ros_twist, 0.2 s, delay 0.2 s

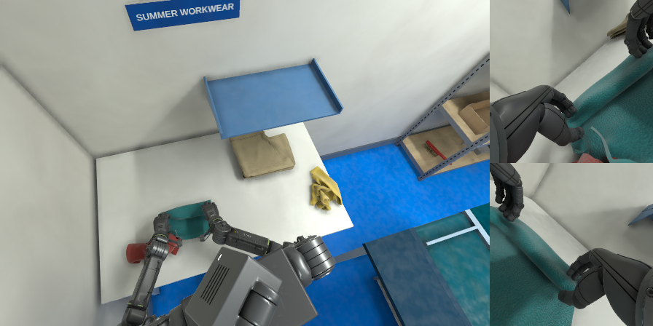R 457 -22 32, 33 5 -94, 95 -5 32, 28, tips 13 19 104, 18 60 105, 3 60 105, -10 59 102, -24 59 92. L 491 150 32, 30 -15 -94, -92 24 -32, 27, tips 13 -20 104, 18 -59 105, 3 -59 105, -11 -59 102, -24 -60 92. Base. Camera 88 32 1214, 39 -25 -88, -45 -89 6

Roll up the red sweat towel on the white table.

right_twist: {linear: {x: -0.004, y: 0.004, z: -0.001}, angular: {x: 0.00, y: 0.44, z: 0.00}}
right_gripper: {position: 0.027}
right_thumb: {thumb_x: 0.000, thumb_y: 0.000, thumb_z: 0.000}
right_index: {index_x: 0.000, index_y: 0.000, index_z: 0.000}
right_middle: {middle_x: 0.000, middle_y: 0.000, middle_z: 0.000}
right_ring: {ring_x: 0.000, ring_y: 0.000, ring_z: 0.000}
right_little: {little_x: 0.000, little_y: 0.000, little_z: 0.000}
left_twist: {linear: {x: -0.004, y: 0.003, z: 0.000}, angular: {x: 0.13, y: 0.44, z: 0.02}}
left_gripper: {position: 0.027}
left_thumb: {thumb_x: 0.000, thumb_y: 0.000, thumb_z: 0.000}
left_index: {index_x: 0.000, index_y: 0.000, index_z: 0.000}
left_middle: {middle_x: 0.000, middle_y: 0.000, middle_z: 0.000}
left_ring: {ring_x: 0.000, ring_y: 0.000, ring_z: 0.000}
left_little: {little_x: 0.000, little_y: 0.000, little_z: 0.000}
cmd_vel: {linear: {x: 0.000, y: 0.000}, angular: {z: 0.00}}
